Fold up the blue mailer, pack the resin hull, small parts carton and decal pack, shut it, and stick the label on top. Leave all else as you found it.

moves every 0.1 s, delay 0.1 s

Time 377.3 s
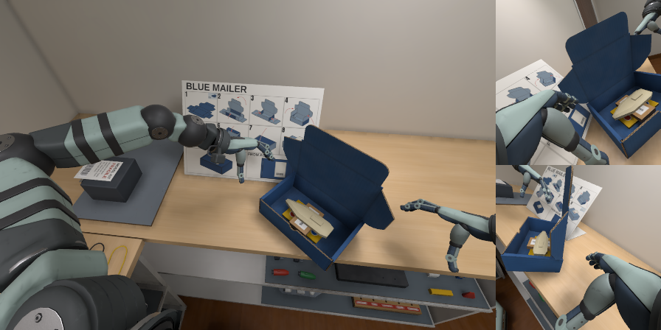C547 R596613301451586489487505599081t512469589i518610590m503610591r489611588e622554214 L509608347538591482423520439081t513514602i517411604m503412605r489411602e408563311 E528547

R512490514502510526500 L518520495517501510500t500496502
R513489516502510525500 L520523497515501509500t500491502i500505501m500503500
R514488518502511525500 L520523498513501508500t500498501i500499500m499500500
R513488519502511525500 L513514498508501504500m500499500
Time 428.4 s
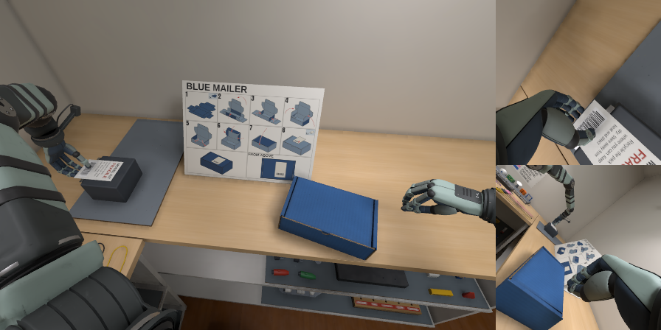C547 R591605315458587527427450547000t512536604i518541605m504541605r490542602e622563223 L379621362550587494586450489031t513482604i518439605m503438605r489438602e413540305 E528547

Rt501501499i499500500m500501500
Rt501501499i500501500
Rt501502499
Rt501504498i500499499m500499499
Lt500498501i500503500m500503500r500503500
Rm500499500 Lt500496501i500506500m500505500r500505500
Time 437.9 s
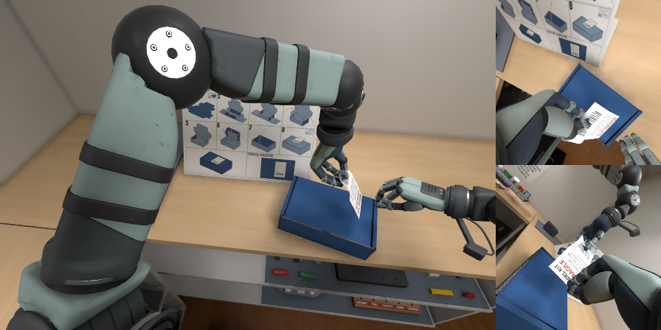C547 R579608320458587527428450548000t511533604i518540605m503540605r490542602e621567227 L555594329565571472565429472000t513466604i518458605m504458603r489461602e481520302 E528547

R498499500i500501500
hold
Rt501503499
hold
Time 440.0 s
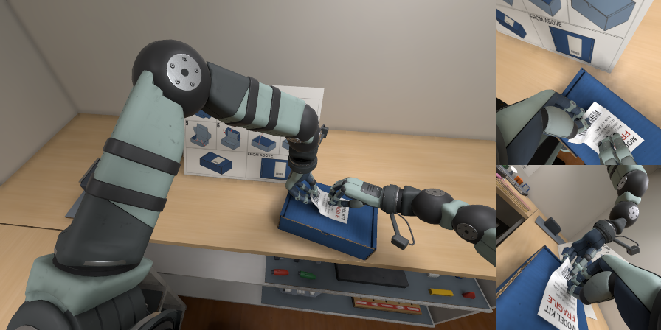C547 R557620329459587527428450548000t511533604i519540605m503541605r490542602e615574241 L545620335565571472565429472000t513466604i519458605m503458603r489462602e478530312 E528547

hold
R499506499
R499512499
R499513499
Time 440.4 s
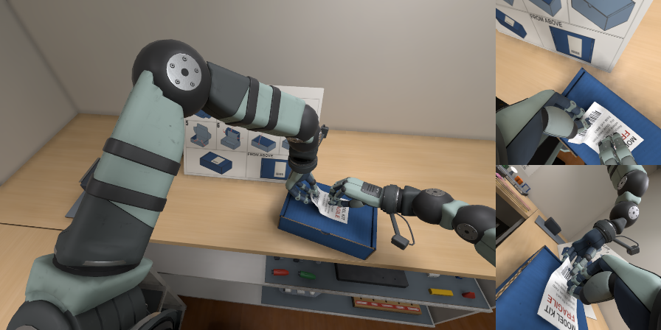C547 R557621329459587527428450548000t511533604i519540605m503541605r490542602e615574241 L545620335565571472565429472000t513466604i519458605m503458603r489462602e478530312 E528547

R499510500
R499510499500500500500t500503499
R499511499t501512495i499495498m500496498
R499510499t503522488i499488493m501492495 Lt502487495m501507496
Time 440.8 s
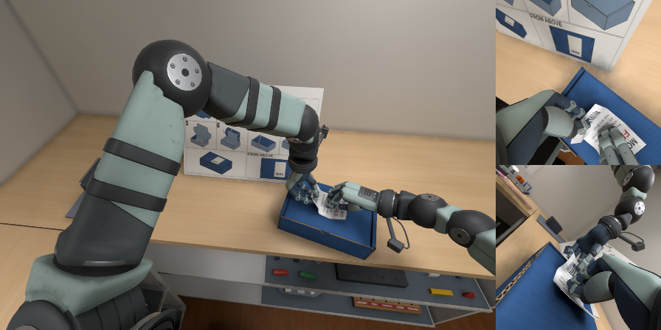C547 R557625330458586528428450547000t512537603i519541605m503541605r490542602e615576242 L545620335565571472565430472000t513467604i519458605m503458604r489462602e478530313 E528547

Rt504526484i498484491m501490494
Ri500483491
Rt507525485i502483491
R498508499 Lt501490496i499505498m500506496
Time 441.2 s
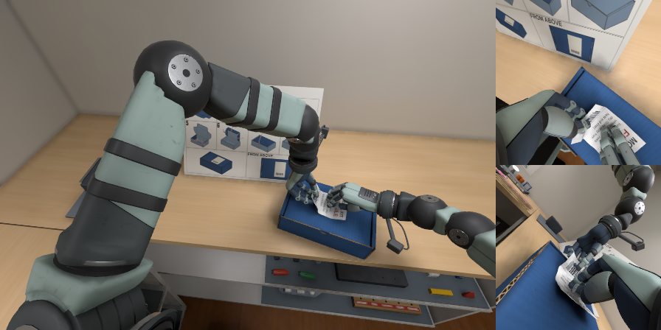C547 R558625330458586529428449547000t509540601i516539604m504543605r490542602e615576242 L545620335565571472565430472000t513467604i519458605m504458604r489462602e478530313 E528547

Rt507524486 Lt500497499i499502499m500502499
Lt500501500i500499500m500499500
Rt506524486 Lr500499500
Rt507525486i499485492 Lt500501500i500499500m500499500r500498500
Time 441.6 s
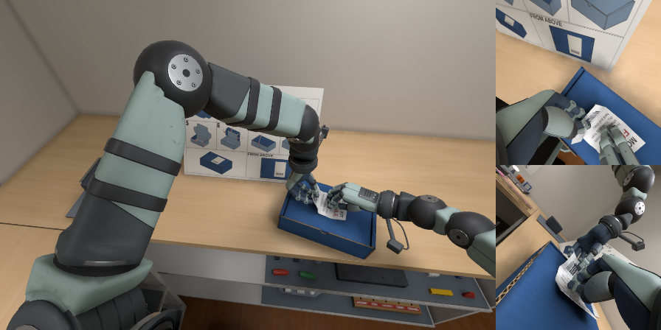C547 R558625330458586529428449547000t510540601i517538603m504543605r490542602e615576242 L545620335565571472565430472000t513468604i519458605m505457604r489462602e478530313 E528547

Rt506524486i499486493m500490495 Lt500501500i500499500
Rt504518490i500490495m500492496 Lt500503500i500497500m500497500r500496500
Rt503510495i501494498m499495499 Lt500506500i500491500m500493500r500491501
Rt502501499i502499500m499497500 Lt500505500i500489499m499491500r500493499
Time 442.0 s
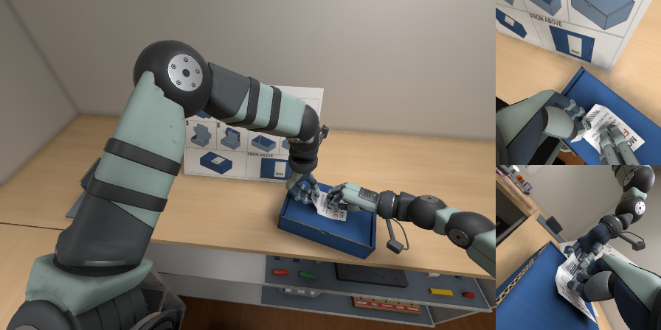C547 R558626330458586529428449547000t510541601i517538604m504543605r490542602e615577242 L545620335565571472565430472002t513469604i519455606m505455604r489460602e478530313 E528547

Rt501496501i502502501m499499501 Li499490499m499492500r500491500
Li499497500m499494500r500493500
Rt501503499i499498500m500498500 Li499501500m499497500
Rt503515493i498490496m501494498 L498500500m499499500
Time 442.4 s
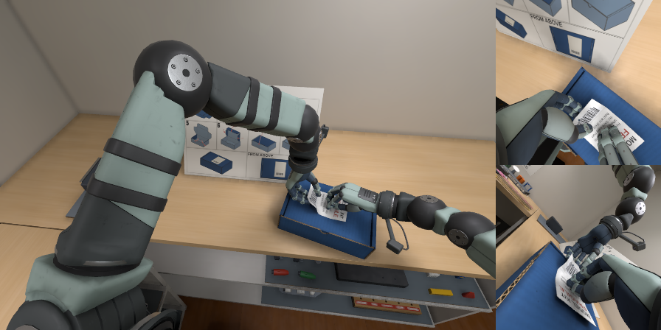C547 R557626330458586529428449547000t511539602i519541605m502543605r490542602e615577242 L545620336565571472565429472017t513474604i518444605m504444605r489449602e479530313 E528547

Rt505525485i497484491m501491495 L495500501i500502500m499502500
Ri496486492m502490495 L492499503m500503500
Rt504518489i497489494m503491496 L490499504m500503500
Rt505511493i499489494 L490498504
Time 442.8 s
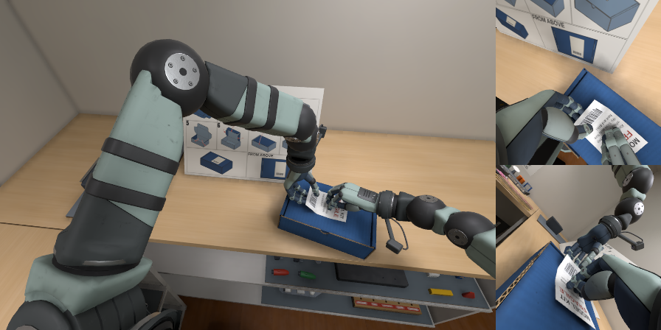C547 R557626330458586529428449547000t511551596i518535603m502541604r490542602e615577242 L544620336565571472565429472016t513474604i518447605m503445605r489447602e477530313 E528547

Rt505507497i499489494m502490497r500496500 L490496504
Rt503503500i499491495m500491497 L489492504
Rt502498502i500494497m500493498 L487488505
Rt501492505i500499499m500496499 L488487505
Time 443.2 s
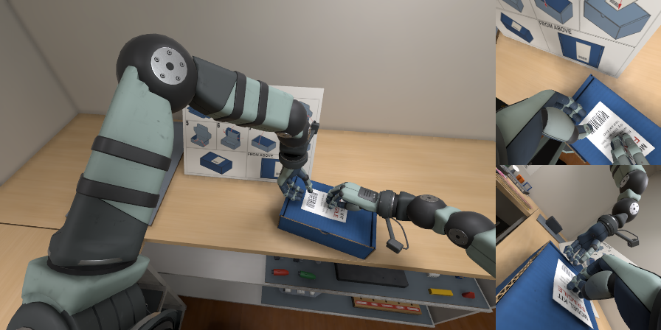C547 R557625330458586529428449547000t511550597i517535603m503541605r489539602e615576242 L539618338565571472565429472015t513474604i518447605m503447605r489447602e473528313 E528547

Rt502488506i501502500m502498500 L492491504
R500508499498500500500t501488507i503502500m501498500
Ri502501499
Ri502501499
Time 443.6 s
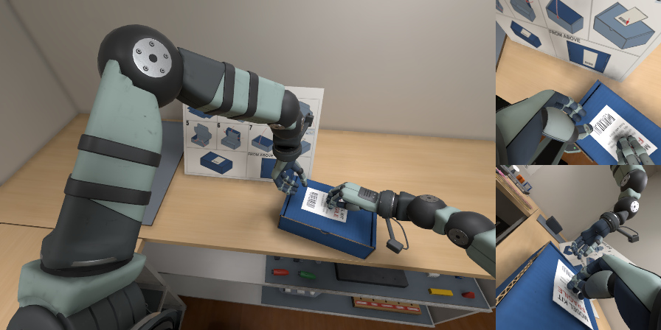C547 R558625330458586529428449547000t511549599i518536602m503541605r490538602e615577242 L536615339565571472565429472015t513474604i518447605m503447605r489447602e471526312 E528547

Ri501501499
Ri501501499
Rt498490504 L500500500
hold
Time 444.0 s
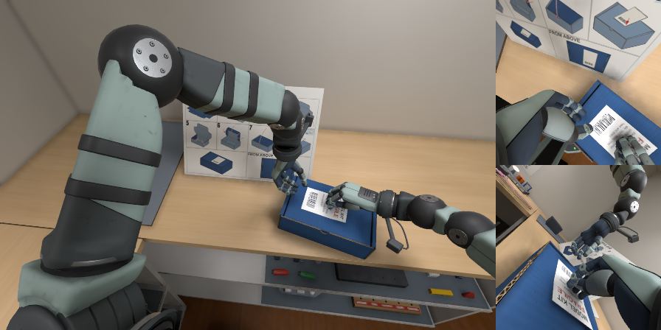C547 R558625330458586529428449546000t512547602i520536600m503540605r490538602e615577242 L536615339565571472565430472015t513474604i518447605m503447605r489447602e471526312 E528547

hold
Ri501501501 L500500500
Rt497491503
hold
Rt497491503
Ri501500500
hold
hold
hold
Rt496491502i502500500
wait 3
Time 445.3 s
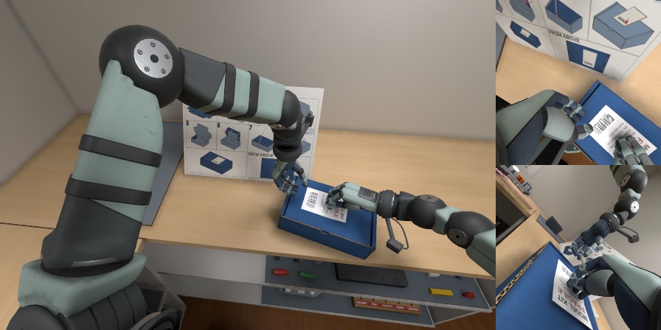C547 R558625330458586529428449546000t512546602i520537601m503540605r490538602e615577242 L536615339565571472565430472015t513474604i518447605m503447605r489447602e471526312 E528547

hold
hold
hold
hold
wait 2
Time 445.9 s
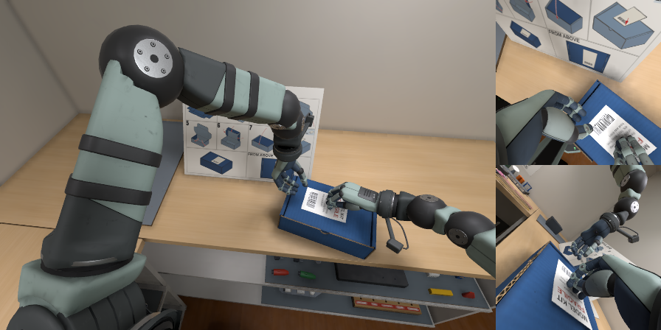C547 R558625330458586529428449546000t512546602i520537601m503540605r490538602e615577242 L536615339565571472565430472015t513474604i518447605m503447605r489447602e471526312 E528547

Rt495492503
Ri503500501
hold
hold
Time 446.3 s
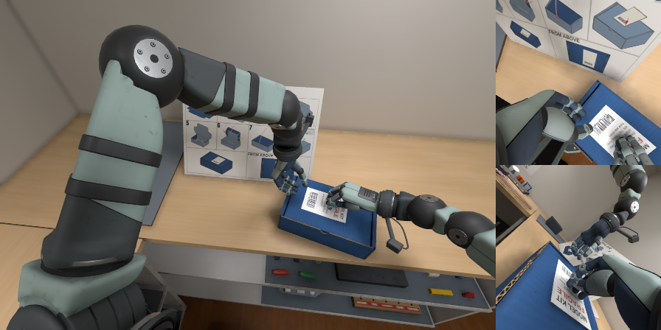C547 R558625330458586529428449546000t512546602i520537601m503540605r490538602e615577242 L536615339565571472565430472015t513474604i518447605m503447605r489447602e471526312 E528547

hold
hold
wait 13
L509496497503508505500t500498500i500502500m500502500r500504500
L519494494505515509500t500495500i500504500m500504500r500506500
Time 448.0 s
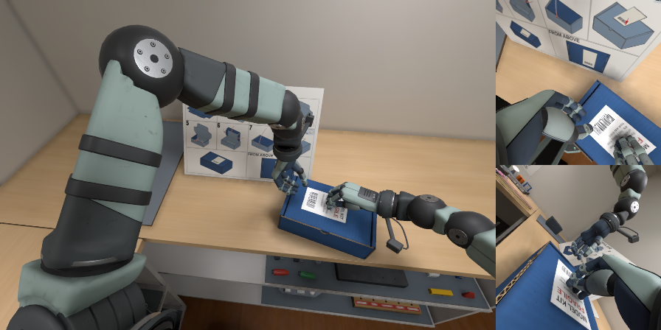C547 R558625330458586529428449546000t512546603i521538602m503540605r490538602e615577242 L536615339565571472565430472015t513474604i518447605m503447605r489447602e471526312 E528547

L522498491504513508500i500504500
L518506492502507504500t499496500i500504500m500504500r500506500
L514512494501503502500t499496500i500504500m500504500r500506500
Rm501497499 L512515495t500496500i500505500m500504500
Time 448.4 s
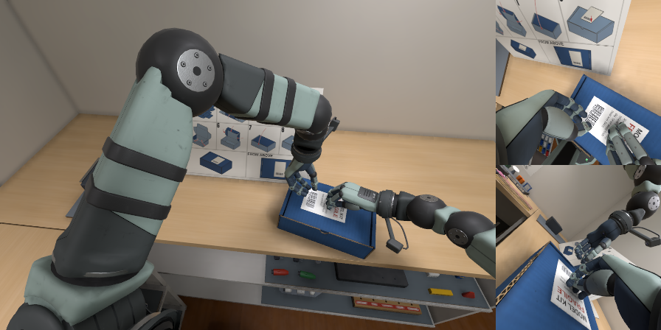C547 R557625330458586529428449546000t512546602i521538602m503541606r490538602e614577242 L544615336552579466566438458006t513470604i518451605m503451605r489453603e483526307 E528547

L507516497t500495500i500505500m501505500
L502514499t500496500i500505500m501505500
R499509498 L499513500t500496499i499502499m500501500
L499511500t502485494i499509496m500504498
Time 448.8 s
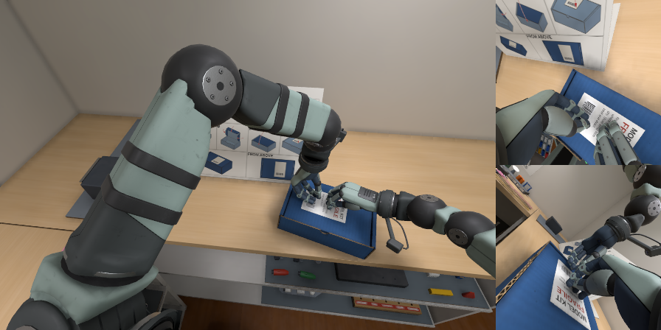C547 R557625330458586529428449546000t512546603i521538602m503540605r490538602e615577242 L547621335551579466566439457000t513465605i518456606m504456605r489458603e488530308 E528547

Rt494492502 L499510500t503475488i498516493m500507497
L499508500t503481492i499511495m500505498
Ri503499500 L500507499t502491497i499504498m500500501
Lt501498499i500499500m500497502
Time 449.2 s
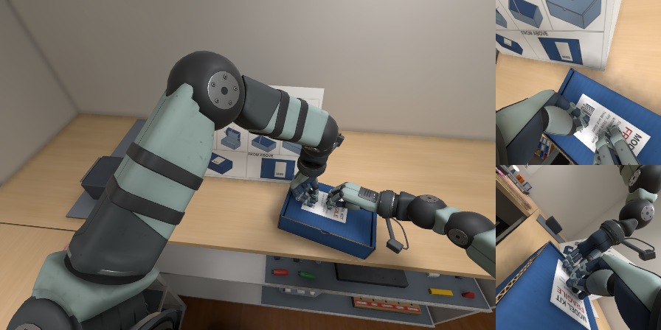C547 R558625330458586529428449547000t512545603i521538602m503540605r490538602e615577242 L547624335551579467566439457000t511462604i518460605m503461603r489458603e489532309 E528547

hold
Ri503499499
hold
Rm500498500 Lm499496502
Li501499501
Lt500495498
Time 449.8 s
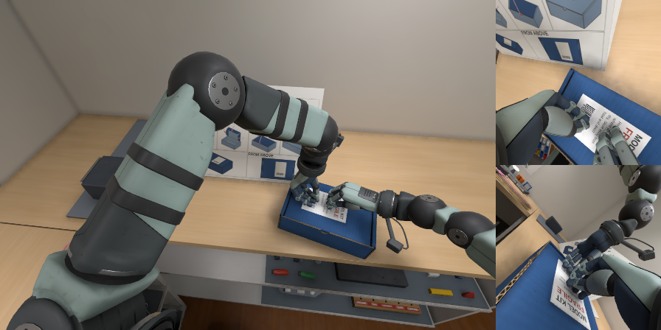C547 R558625330458586529428449546000t512546603i521538602m503540605r490538602e615577242 L547624336551579467566439457000t511466604i518460604m503462603r489458603e489532309 E528547

R501508497 Li501498501
R505505496 Lt500495498
R510504494 Lt500496498i501496501m499495502
R515504493t494492502
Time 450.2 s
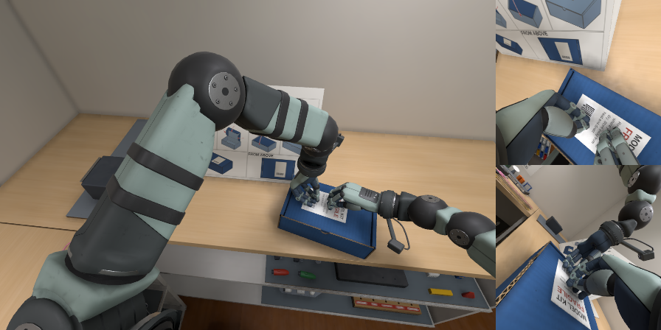C547 R559625330458586529428449547000t512546603i521538602m503542607r490538602e615576242 L548624336551579467566439457000t511466604i518461604m503462603r489458603e489532309 E528547

R518504492 Li501496501
R518504492
R517505492
R514507494
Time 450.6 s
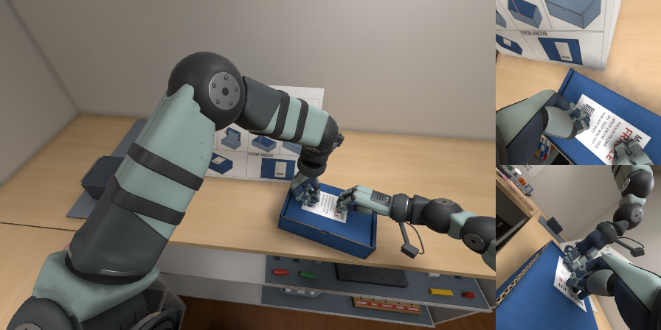C547 R565625327458586528428449547000t512546603i521538602m503542607r490538602e617575238 L548624335551579467566439457000t511467604i518462604m503462603r489458603e489532309 E528547

R509508495 L502505497
R505508497 L506503495
L511503493i502495501
L514503492t499496498m499495502
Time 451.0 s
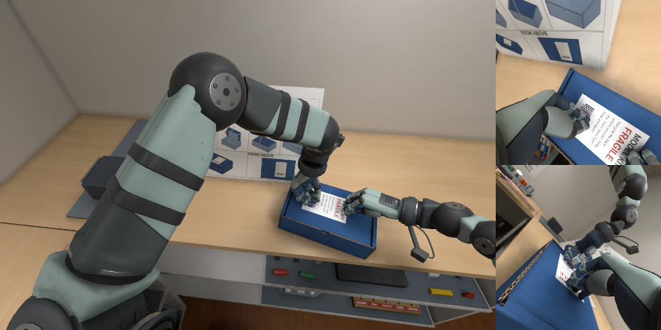C547 R568625325458586529428449546000t512546603i521538602m503543607r490538602e618575236 L548624335551579467566439457000t511466604i518461604m503461603r489458603e490532309 E528547

L516503492
L516503492
L514504493
hold
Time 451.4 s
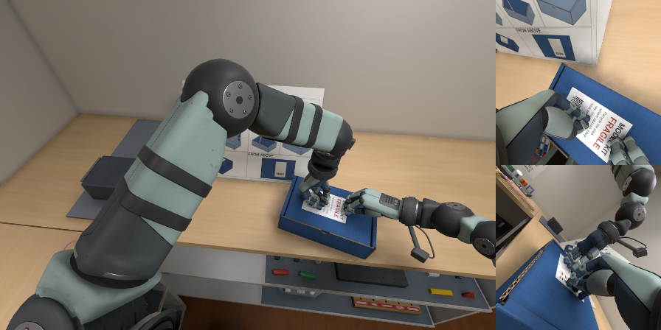C547 R568625325458586529427449546000t512546603i521538602m503543607r490538602e618575236 L554624333551579467566439457000t511465603i519460605m503460603r489458603e494533307 E528547

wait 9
Li500497501
hold
hold
Ri502499500
hold
hold
Ri502499499
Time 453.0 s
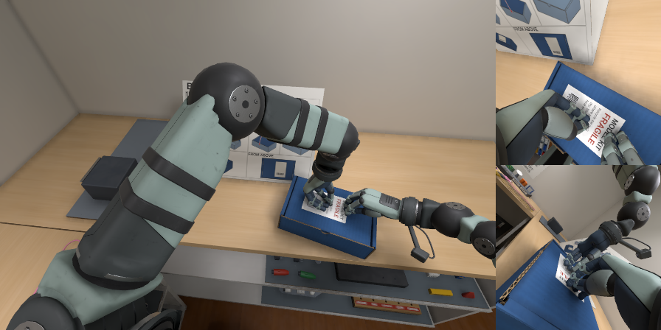C547 R568625325458586529428449546000t512545603i521538602m503544607r490538602e618575236 L556624332551579467566439457000t511466603i519460605m503460603r489458603e495534307 E528547

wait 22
Ri502499500
hold
hold
hold
hold
hold
Ri501499499
hold
hold
hold
hold
R502500499 L500498499
R500493498 L497493499
R486493495 L490493498i500499500
